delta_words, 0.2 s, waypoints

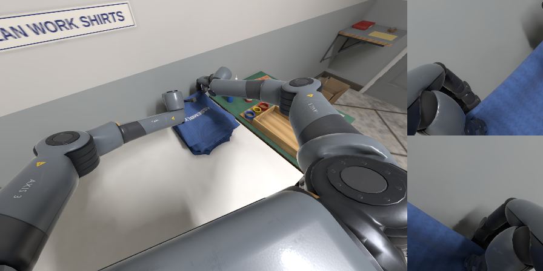R -16 500 711, -15 97 20, -58 -25 77, 3, tips 16 40 121, 25 58 125, 6 60 124, -13 55 122. L -169 504 587, -12 96 25, 42 28 -86, 3, tips 18 -40 122, 25 -60 125, 6 -59 125, -13 -52 121. Base. Head -20 53. Camera 624, 0 80 61, 100 0 0

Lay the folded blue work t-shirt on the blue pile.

R left 2 down 5 away 3 cw 1 close 3t505528485i498480491m500490496r500499500 L left 3 down 4 away 4 tipnear 1 close 3t503471485i498522491m500512494r500501500 B500500500 E500500
